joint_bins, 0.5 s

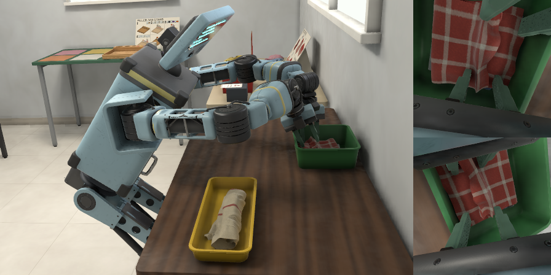R joints 132 28 -89 92 77 -76 -22, 635 -91 77, 40 13 -91, 91 -6 40, 42. L joints 136 4 -101 57 105 -78 -39, 648 -2 50, 9 -13 -99, -100 0 -9, 38. Torso joints 274. Base. Camera 479 -1534 645, -13 93 -35, 99 12 -6

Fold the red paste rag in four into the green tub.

128 128 128 128 128 128 128 97 129 131 128 136 127 129 133 89 128 128 128 128
